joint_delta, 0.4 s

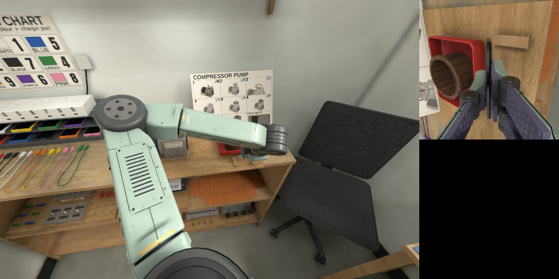R joints -24 107 93 129 113 85 -16, 648 -248 65, 58 -3 -82, -82 4 -58, 4. Torso joints 615. Base. Head -11 42. Camera 238 -16 551, 72 -15 -67, -20 -98 0

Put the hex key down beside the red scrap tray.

R497478499466443484545496 B500500500
